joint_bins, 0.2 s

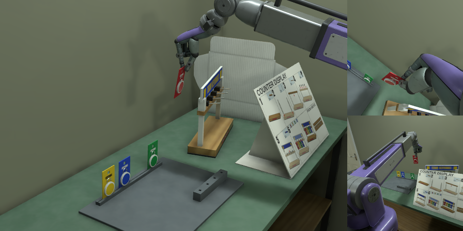R joints -6 104 142 -1 -64 4, 770 89 333, 5 3 -100, 100 4 5, 0, tips 16 42 123, 17 54 121, 6 34 77, -8 29 69, -17 31 61. Torso joints 694. Base. Camera 79 1247 697, 50 -79 -36, -84 -54 2

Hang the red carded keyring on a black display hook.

144 134 118 144 123 107 0 128 128 128 128 128 128 128 128 128 128 128 128 128 128 128 128 128 128 128
